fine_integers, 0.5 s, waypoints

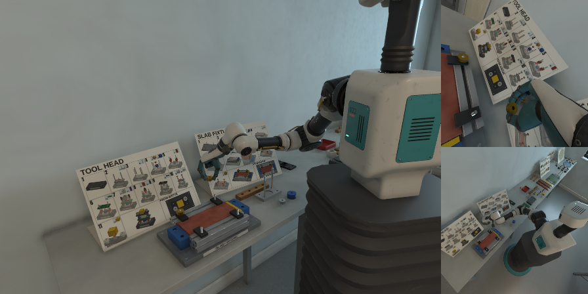R 413 -433 142, 2 -7 -100, 94 -33 5, 20, tips 16 29 124, 24 64 125, 6 64 125, -10 43 55, -22 42 51. Base. Camera 489 625 664, -11 -93 -35, -99 13 -4
41317,-43300,14188,25010,17759,-374,1967,1553,2936,12397,2402,6377,12491,647,6429,12514,-972,4342,5543,-2197,4169,5082,0,0,0

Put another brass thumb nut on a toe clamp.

41207,-39939,14482,18728,24408,-852,556,1646,4317,12004,2311,5857,12336,609,5754,12271,-985,4291,5563,-2163,4170,5085,-8,-11,1
